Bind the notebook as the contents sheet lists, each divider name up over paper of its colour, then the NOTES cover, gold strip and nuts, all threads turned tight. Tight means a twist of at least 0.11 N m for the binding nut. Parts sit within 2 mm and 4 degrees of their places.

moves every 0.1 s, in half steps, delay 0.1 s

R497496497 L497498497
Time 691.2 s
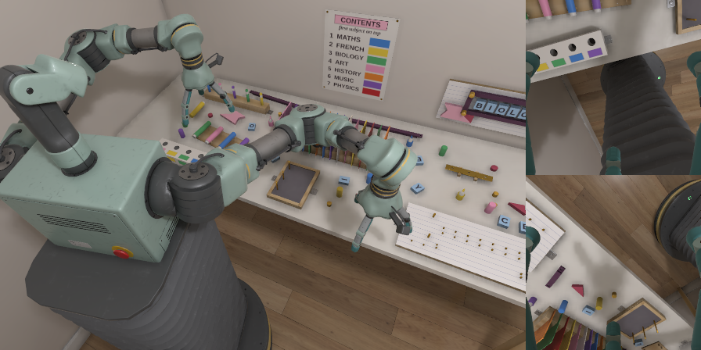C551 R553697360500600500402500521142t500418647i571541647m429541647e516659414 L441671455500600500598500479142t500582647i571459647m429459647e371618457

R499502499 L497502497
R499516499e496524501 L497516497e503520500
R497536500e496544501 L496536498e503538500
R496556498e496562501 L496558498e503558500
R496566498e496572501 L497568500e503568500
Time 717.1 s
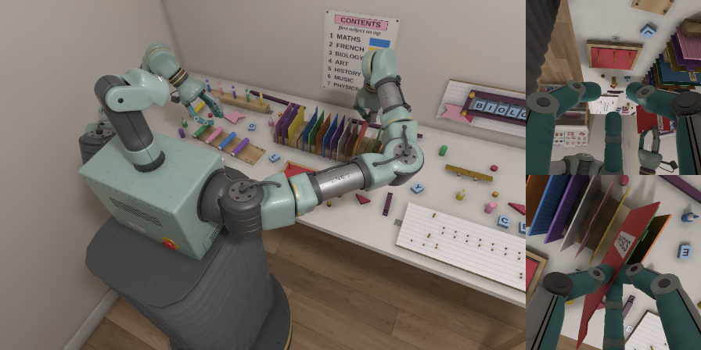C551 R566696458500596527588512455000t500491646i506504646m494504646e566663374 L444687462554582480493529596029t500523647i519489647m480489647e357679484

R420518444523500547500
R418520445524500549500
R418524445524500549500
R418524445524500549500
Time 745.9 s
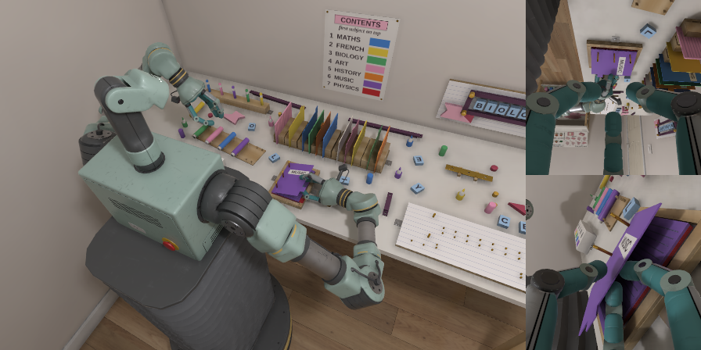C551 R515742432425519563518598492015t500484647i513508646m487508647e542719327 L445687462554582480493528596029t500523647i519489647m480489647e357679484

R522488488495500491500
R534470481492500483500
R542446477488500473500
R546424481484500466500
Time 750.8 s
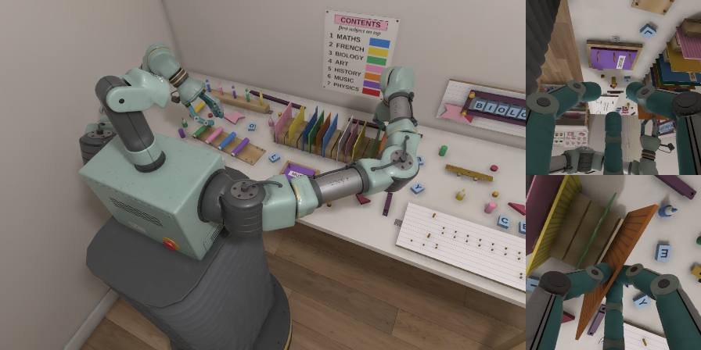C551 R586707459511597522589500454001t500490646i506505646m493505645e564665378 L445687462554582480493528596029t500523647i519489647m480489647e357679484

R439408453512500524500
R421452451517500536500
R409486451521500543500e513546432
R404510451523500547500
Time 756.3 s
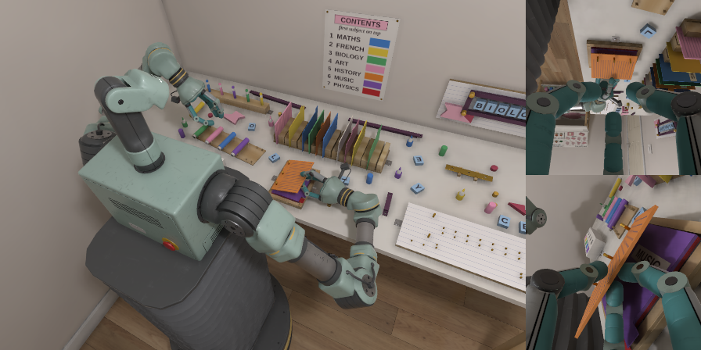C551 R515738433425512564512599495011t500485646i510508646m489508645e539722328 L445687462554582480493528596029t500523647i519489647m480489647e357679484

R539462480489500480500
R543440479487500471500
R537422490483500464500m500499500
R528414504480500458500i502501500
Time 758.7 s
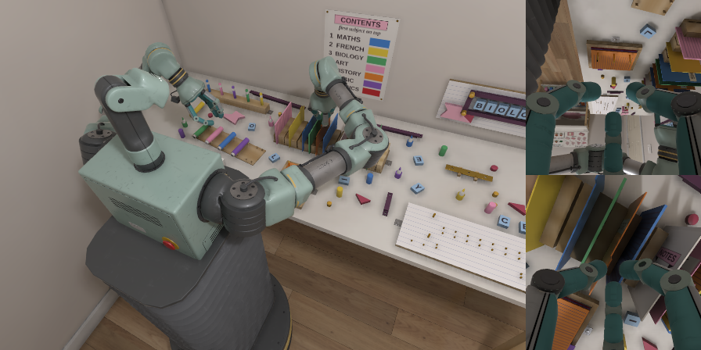C551 R536717484508597522589503454015t500484647i513508646m487508647e550669404 L444687462554582479493529596029t500523647i519489647m480489647e357679484

R505554511
R504548504
R501532501
hold
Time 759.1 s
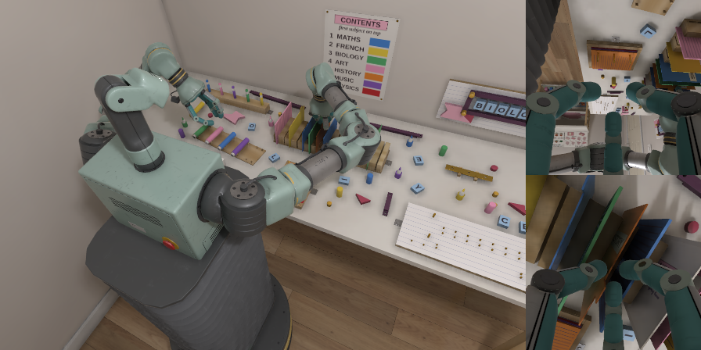C551 R537725486511597521589500454015t500484647i513508646m487508647e548673405 L444687462554582480493528596029t500523647i519489647m480489647e357679484

hold
hold
hold
hold
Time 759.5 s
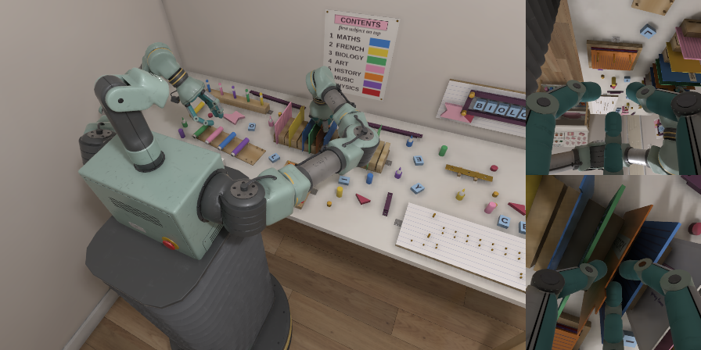C551 R537727487511597522589500454015t500484647i513508646m487508647e548674405 L444687462554582480493529596029t500523647i519489647m480489647e357679484

hold
hold
Rm499500500
R500498494
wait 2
Rm500501500
hold
Rm500502500
Rt500505499i497498500m503500500
R500500497t500506499i496498500m504499500
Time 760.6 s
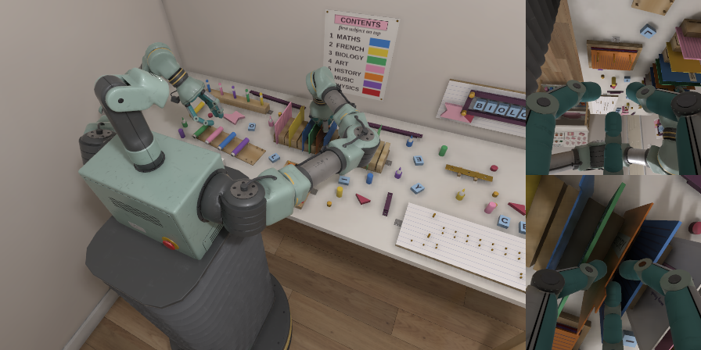C551 R537727486511597522589500454014t500484647i513508646m487507646e549674405 L444687462554582480493529596029t500523647i519489647m480489647e357679484

R500504497t500506500
Rt500504500i496498500m504498500
R499504499t500499500i496498500m504498500
Ri496497500
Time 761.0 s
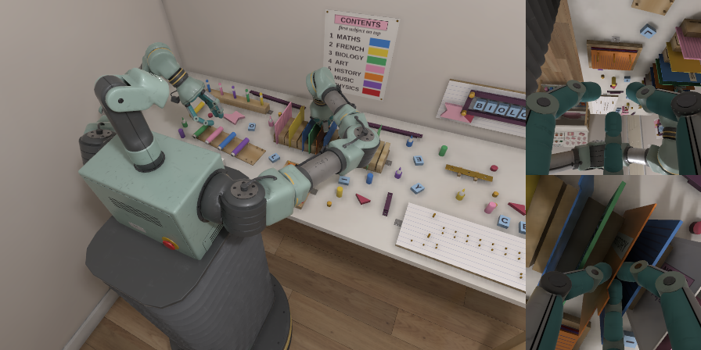C551 R537728486511597522589500454005t500490647i509506647m491506646e549674405 L444687462554582480493529596029t500523647i519489647m480489647e357679484

Ri496497500m504497500
Ri501500500m504497500
R500498497t500503499i497498498m502498498
Rt500506497i493496495m506497495
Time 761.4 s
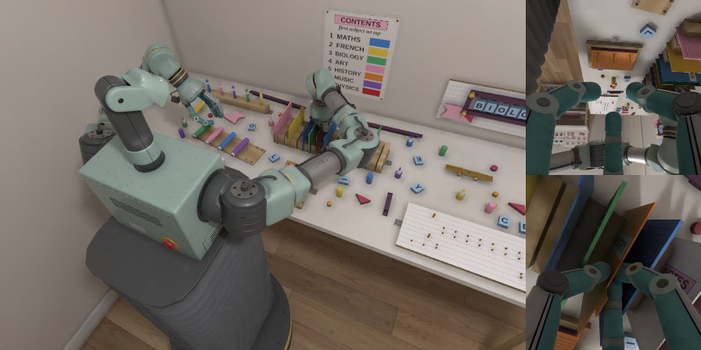C551 R537728486511597522589500454003t500488647i508504647m494504647e548674405 L444687462554582479493529596029t500523647i519489647m480489647e357679484

R500494497t500509496i488494493m510495493
R500472497
R499444496
R496410493
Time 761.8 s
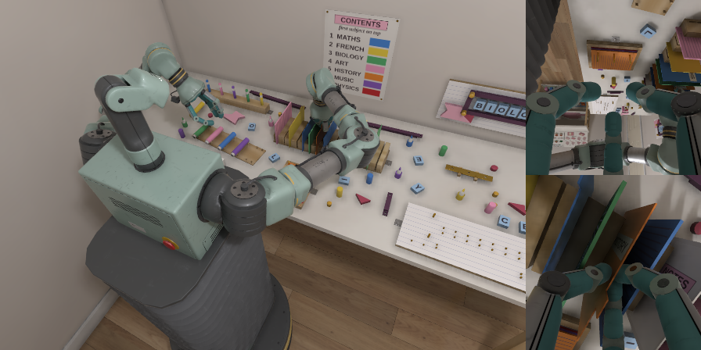C551 R537727486511597522589500454000t500490646i506504646m494504646e549673405 L444687462554582479493529596029t500523647i519489647m480489647e357679484

R493384487
R489366477
R485360467
R479378451504500510500e523442472
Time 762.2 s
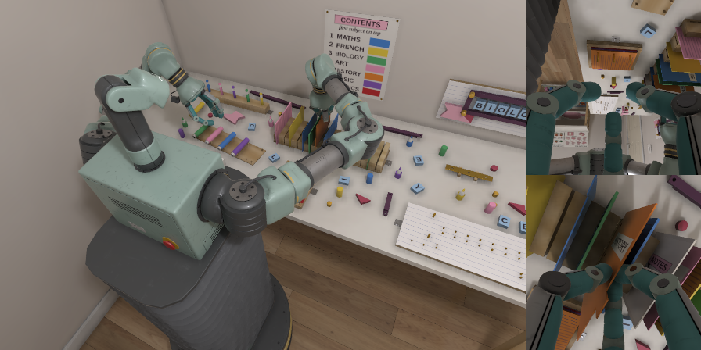C551 R536710485511597522589500454000t500490646i506504646m494504646e551661404 L444687462554582479493529596029t500523647i519489647m480489647e357679484

R473404437509500521500e537478452
R474448426516500534500e546528429
R474482420520500542500
R474508417523500544500
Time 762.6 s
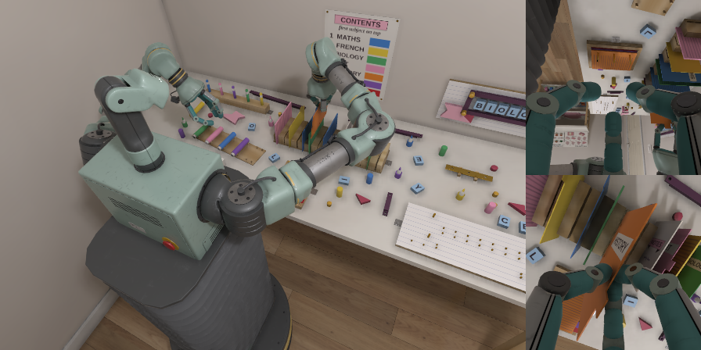C551 R532696476501596527588512454000t500490646i506504646m494504646e557661395 L444687462554582479493529596029t500523647i519489647m480489647e357679484

R473518416524500546500
R473522416523498547500
R473522416523498547500
R471522417523498547500
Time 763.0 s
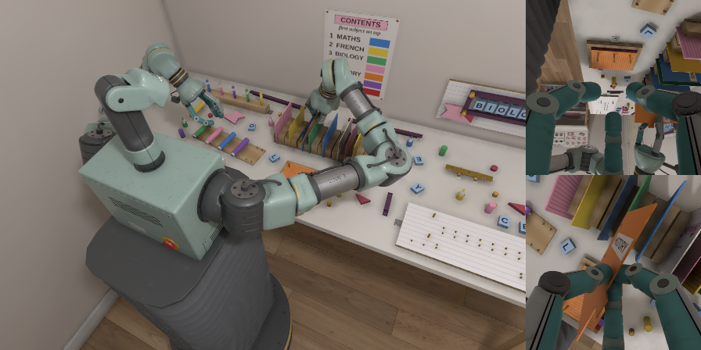C551 R527699464478589539582538458000t500490646i506504646m494504646e563674377 L445687462554582479493529596029t500523647i519489647m480489647e357679484

R471524417523500547500
R471528420523500547500
R474534423524500549500
R476542431524500549500
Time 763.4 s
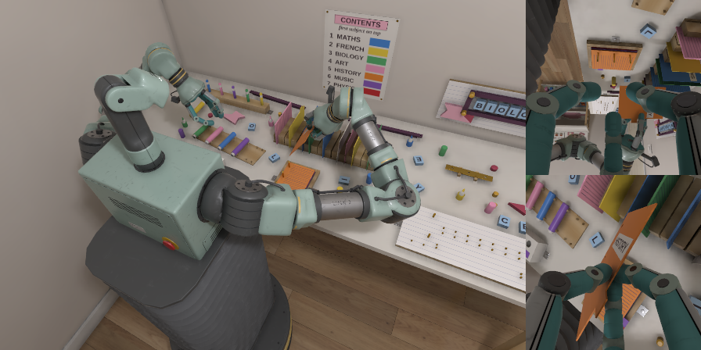C551 R522703452457576549570562465000t500490646i506504646m494504646e564686357 L445687462554582479493529596029t500523647i519489647m480489647e357679484

R480552441524498549500
R483560450524498546500e466574397
R486564453524500546500e459576407
R484566454524500546500
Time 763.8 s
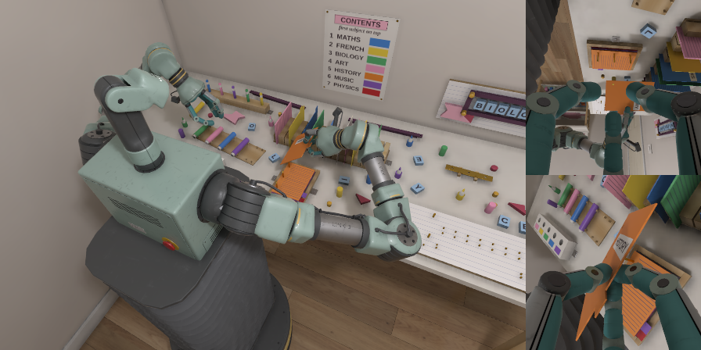C551 R519710444440556557552582475000t500490646i506504646m494504646e560697340 L445687462554582480493528596029t500523647i519489647m480489647e357679484

R486568456523500547500
R486568456523500547500
R487568457523500544500
R487566463519500537500
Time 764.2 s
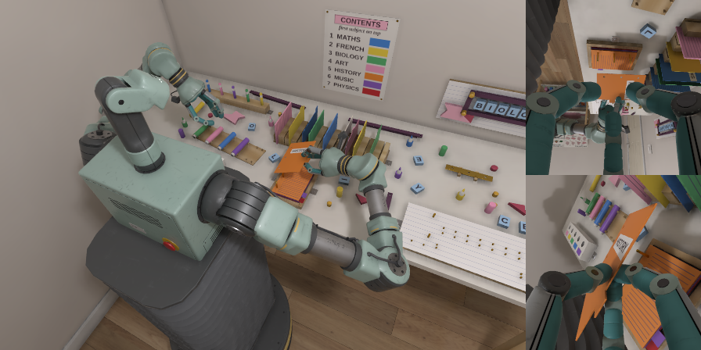C551 R517720437429532563530594486000t500490646i506504646m494504646e551709329 L445687462554582480493528596029t500523647i519489647m480489647e357679484

R489564471516500529500
R492556483
R496546490
R496530496
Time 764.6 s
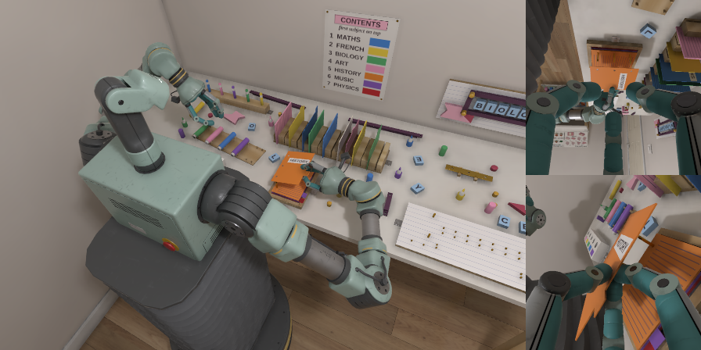C551 R515730433425516565516599494000t500490646i506504646m494504646e543717326 L445687462554582480493528596029t500523647i519489647m480489647e357679484

R497516497499500501500
hold
hold
hold
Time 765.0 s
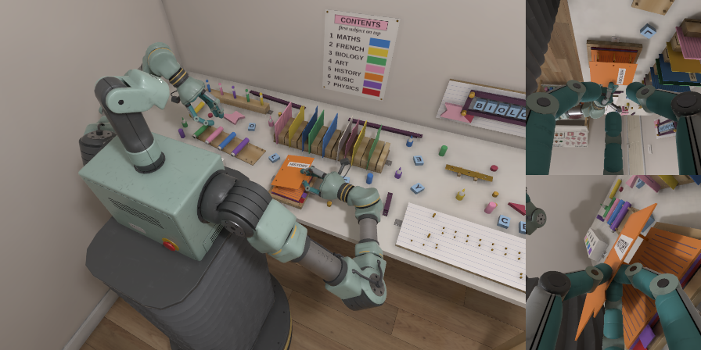C551 R515733433425515565515599494000t500490646i506504646m494504646e543718326 L445687462554582480493528596029t500523647i519489647m480489647e357679484

hold
hold
hold
R497496500
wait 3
R499502499501502499500
R499508499503504497500
R499512499
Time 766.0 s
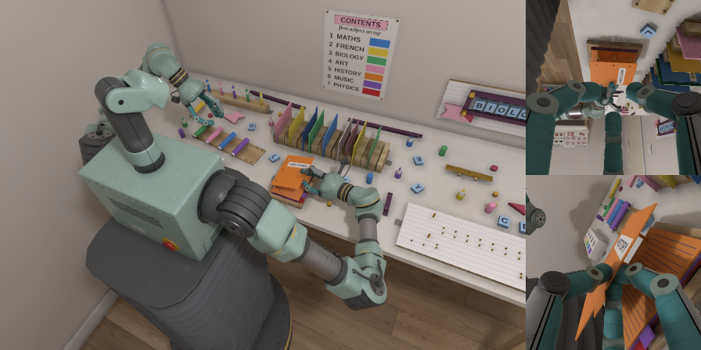C551 R515733433426515565515599494000t500490646i506504646m494504646e542718326 L445687462554582480493528596029t500523647i519489647m480489647e357679484

R499512499
R500510500
R499510499
R499516499499500499500
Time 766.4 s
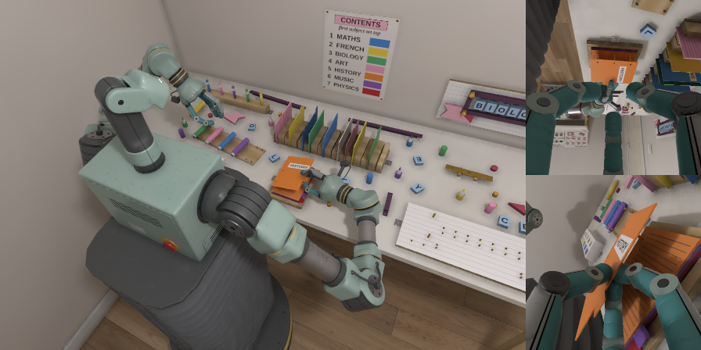C551 R515735433427515566516599494000t500490646i506504646m494504646e541719326 L445687462554582480493528596029t500523647i519489647m480489647e357679484

R497522500
R497526500497500497500
R497524500
R496516498
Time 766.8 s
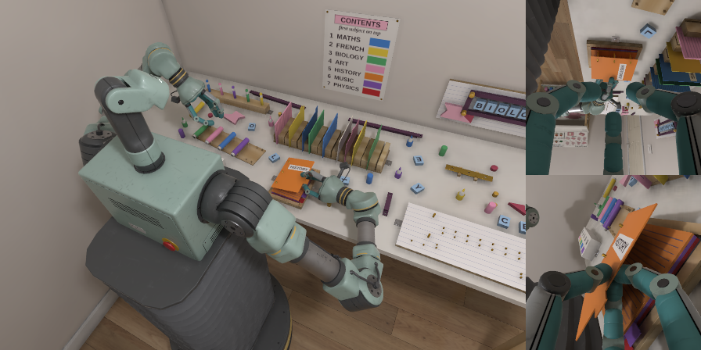C551 R515739433427517566516598494000t500490646i506504646m494504646e541720327 L445687462554582480493528596029t500523647i519489647m480489647e357679484

hold
hold
R499498499
hold
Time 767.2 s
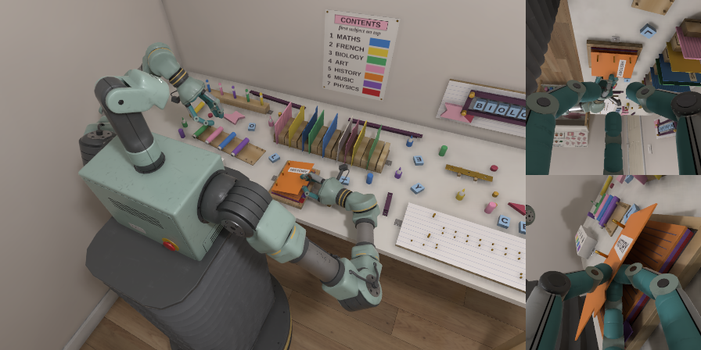C551 R515741433427517566517598493000t500490646i506504646m494504646e540720327 L445687462554582480493528596029t500523647i519489647m480489647e357679484

hold
Rt500504498i495497497m505497497
Rt500501500i499500500m501500500
Rt500498500i501501500m499501500
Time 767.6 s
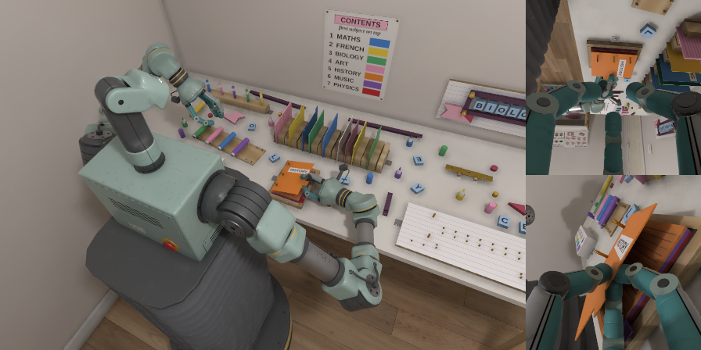C551 R515741433427517566517598493001t500490646i506504646m494504646e541720327 L445687462554582480493528596029t500523647i519489647m480489647e357679484

Rt500497500i502501500m498501500
Rt500496499i503502499m497502499
Rt500496500i504502500m496502500
Rt500499500i505502500m496502500
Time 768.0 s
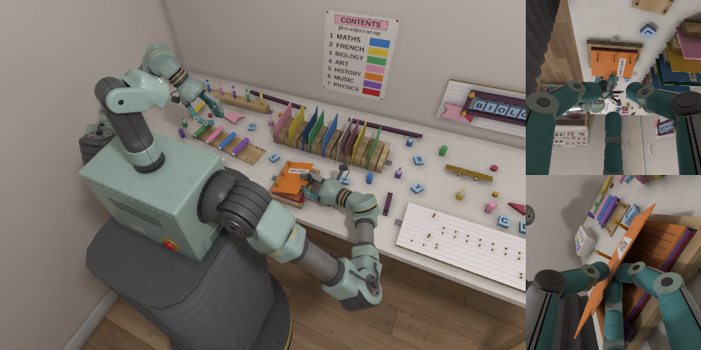C551 R515741433427517566517598493008t500485646i509506646m491506646e541720327 L445687462554582480493528596029t500523647i519489647m480489647e357679484

hold
R506496495500500497500i502501500
R519490488497500494500
R536482480495500489500
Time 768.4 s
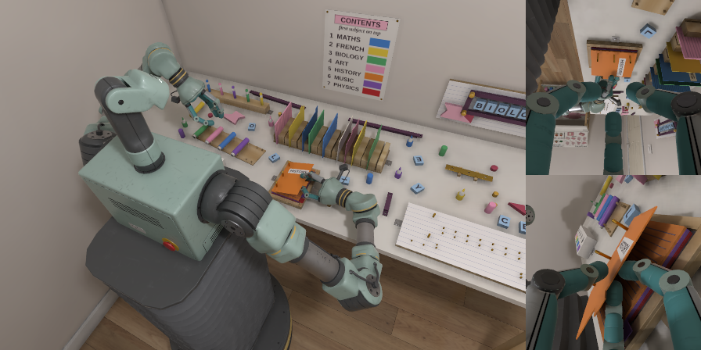C551 R516740433427518566518598493012t500486646i513507646m488507646e541720326 L445687462554582480493528596029t500523647i519489647m480489647e357679484

R552470473492500483500
R552450473488500476500
R544426480484500468500
R523412503480500461500
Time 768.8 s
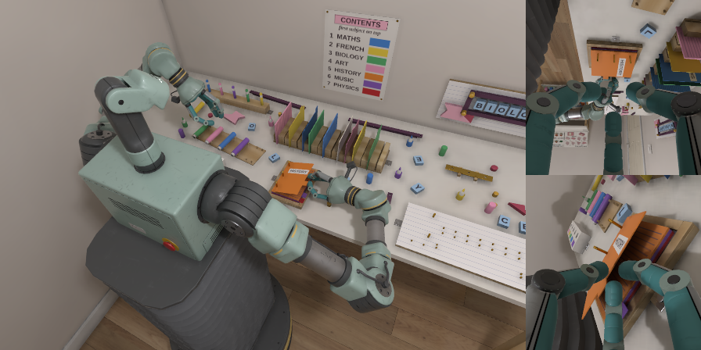C551 R524735429430530565528595487012t500486646i513507646m488507646e548710323 L445687462554582480493528596029t500523647i519489647m480489647e357679484

R496414534479500457500m499500500
R470426561477500456500t500499500i501500500
R454438585477500456500e542470617
R446444598476502454500e531484647
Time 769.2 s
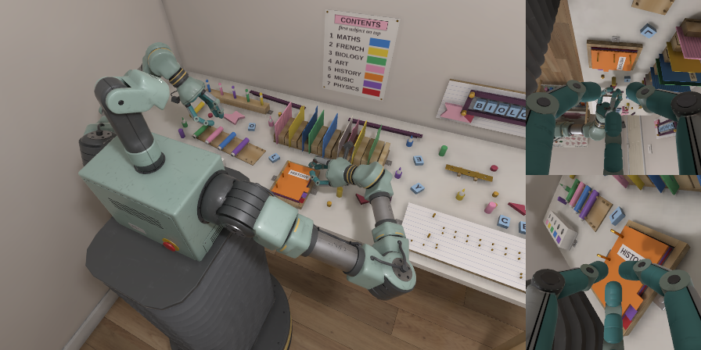C551 R522724436438552559549584477013t500485646i513507646m487507646e557699331 L445687462554582480493528596029t500523647i519489647m480489647e357679484

R443446603477502453500
R442446607477502453500
R442446607479502451500
R442448610479502451500
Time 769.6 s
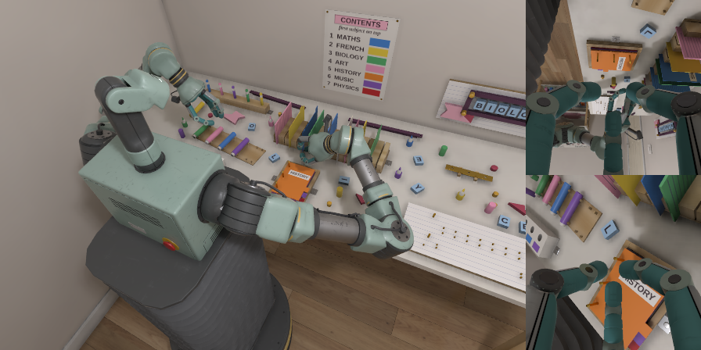C551 R513718452453572551567567467014t500485646i513507646m487507646e560696358 L445687462554582480493528596029t500523647i519489647m480489647e357679484

R446454614479502451500
R451464620477502453500
R457476626477502453500
R460486632477502453500
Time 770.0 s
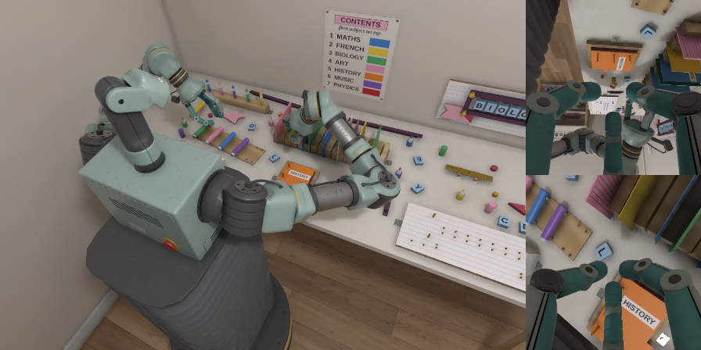C551 R506713470473587541580544460014t500485646i513507646m487507646e556685388 L445687462554582480493528596029t500523647i519489647m480489647e357679484

R462492635477500453500
R464496636477500453500
R465500635477500453500
R470512622481500457500
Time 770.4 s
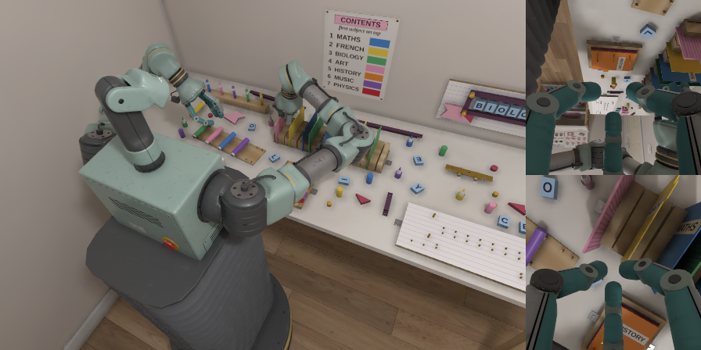C551 R502713491495596529588518455014t500485646i513507646m487507646e540671415 L444687462554582480493528596029t500523647i519489647m480489647e357679484

R477528598487500466500e376452601
R488546569491500476500e403484567
R497558541e437512538
R502560520e463530519
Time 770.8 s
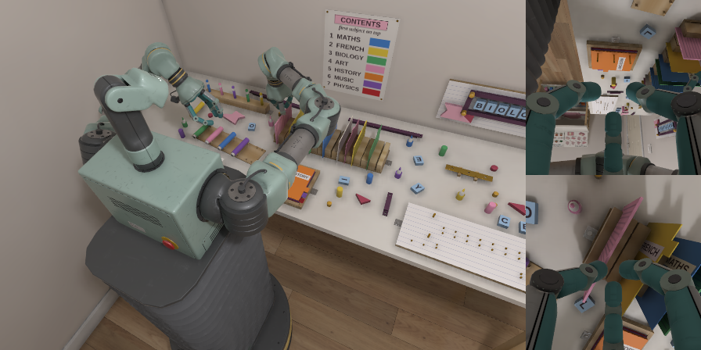C551 R499719504510597521589500455014t500485646i513507646m487507646e524665428 L444687462554582479493529596029t500523647i519489647m480489647e357679484

R504554507e480540505
R503540503e487532501
R500524500
hold
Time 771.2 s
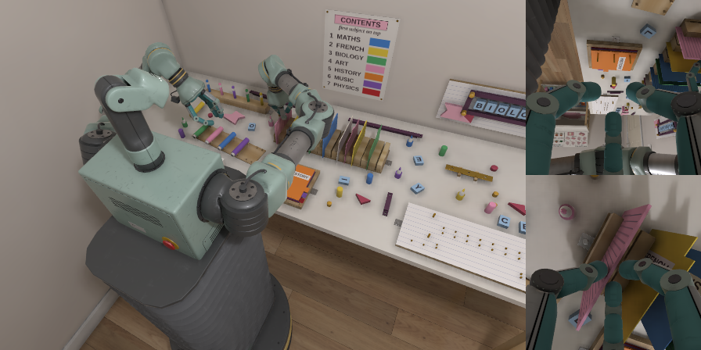C551 R500726506511597521589500455014t500485646i513507646m487507646e522670428 L444687462554582479493529596029t500523647i519489647m480489647e357679484

hold
hold
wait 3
R502496496
R503496494
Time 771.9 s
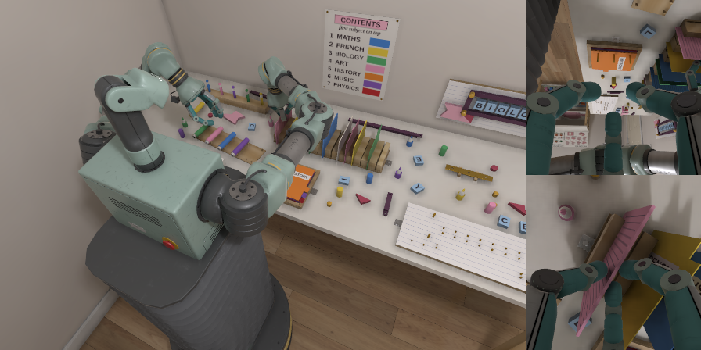C551 R500727506511597522589500455014t500485646i513507646m487507646e522670428 L444687462554582479493529596029t500523647i519489647m480489647e357679484

hold
hold
R502498496
hold
hold
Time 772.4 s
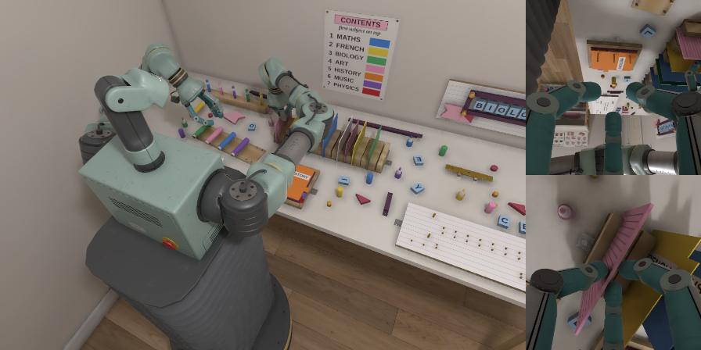C551 R500727506511597522589500455014t500485646i513507646m487507646e523670428 L444687462554582479493529596029t500523647i519489647m480489647e357679484

R500500497t500504501i496498501m503498501
R500504497
Rt500505500i496498500m504498500
R500504497t500506500i494497500m505497500
Rt500501499i494497499m505497499
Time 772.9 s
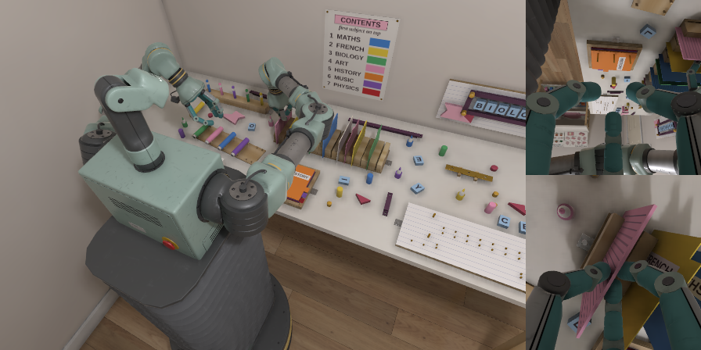C551 R500728506511597522589500455006t500489647i509506647m491506647e522671428 L444687462554582479493529596029t500523647i519489647m480489647e357679484

Ri494496499m500499499
R502500496t500505497i497497497m503497497
Rt500510496i495495495m507495495
Rt500513495i492493493m511493494
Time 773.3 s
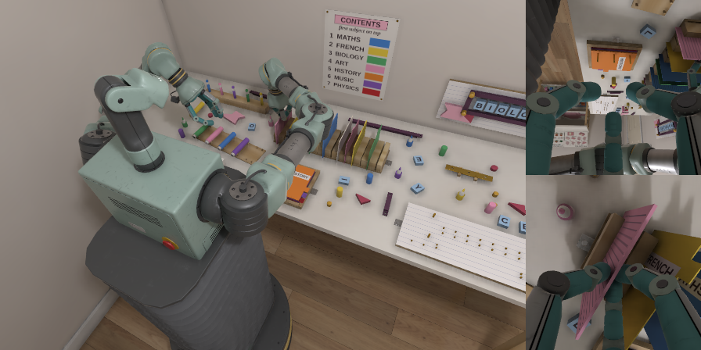C551 R500728506511597522589500455002t500490647i506505647m492505646e522671428 L444687462554582479493529596029t500523647i519489647m480489647e357679484

R502492496t500511495i491492494
R502472496
R502444496m508492494
R497406491
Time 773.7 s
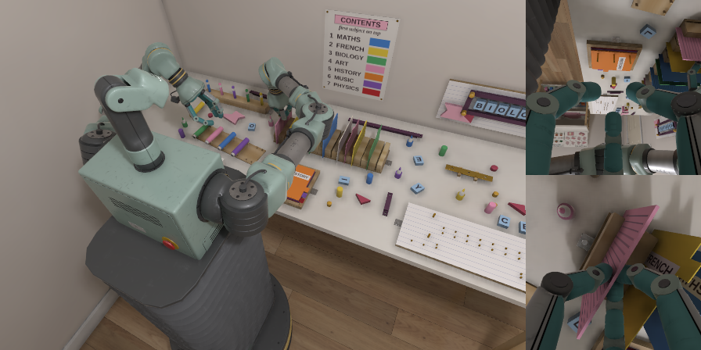C551 R500725506511597522589500455001t500491647i506505647m494505646e523669428 L444687462554582479493529596029t500523647i519489647m480489647e357679484

R493378484
R489360474
R488358464501500501500
R493380443505500511500e546446470
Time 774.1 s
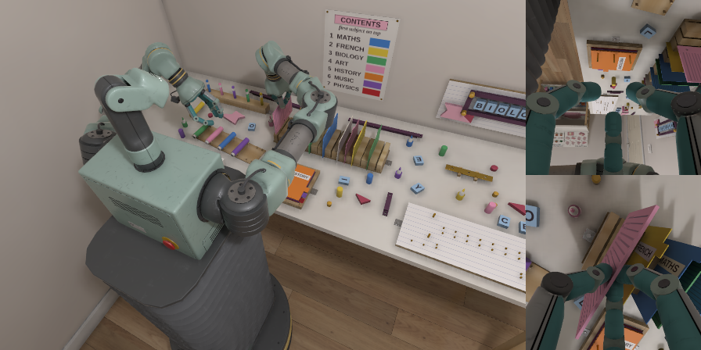C551 R499707503511597522589500455001t500491647i506505646m494505646e525656428 L444687462554582479493529596029t500523647i519489647m480489647e357679484

R501410422511500523500i492491494
R511452404516500534500
R521486394520500542500
R526508390523500547500i490493493m509493494
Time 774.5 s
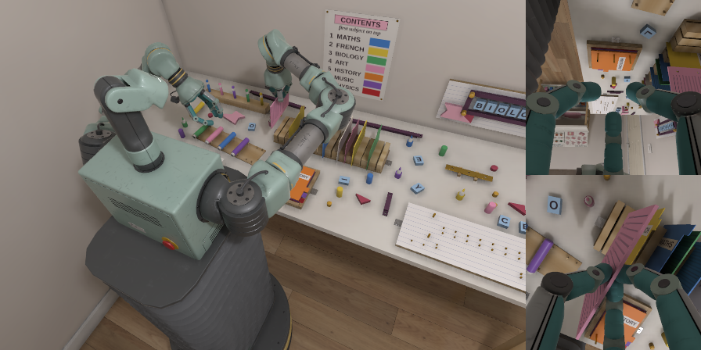C551 R499696491497596529588516456001t500491647i506505646m494505646e539657417 L444687462554582479493529596029t500523647i519489647m480489647e357679484

R527520389524500549500
R526522390524500549500
R526524390524498549500
R526524390524498549500e558618346
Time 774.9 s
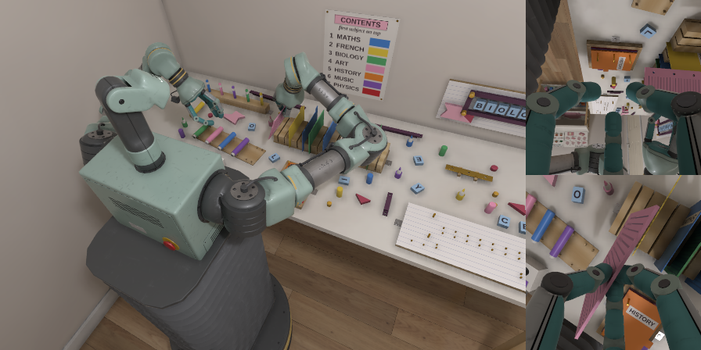C551 R502700475474587541581543460001t500491647i506505646m494505646e554674397 L444687462554582479493529596029t500523647i519489647m480489647e357679484

R526526390524498549500e543616338
R526528393524500549500
R525534399524500549500
R527542409524500549500
